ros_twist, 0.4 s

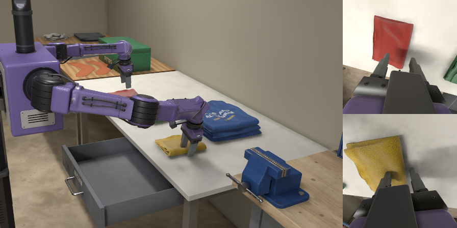R 623 -181 821, 0 25 -97, -2 -97 -25, 53. L 622 491 908, 14 17 -97, 2 -98 -17, 57. Base. Camera -145 -1397 1546, 46 81 -37, 88 -47 5

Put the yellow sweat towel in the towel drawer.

right_twist: {linear: {x: 0.001, y: 0.002, z: -0.004}, angular: {x: 0.01, y: 0.01, z: 0.00}}
right_gripper: {position: 0.048}
left_twist: {linear: {x: 0.000, y: 0.000, z: 0.000}, angular: {x: 0.00, y: 0.00, z: 0.00}}
left_gripper: {position: 0.057}
cmd_vel: {linear: {x: 0.000, y: 0.000}, angular: {z: 0.000}}
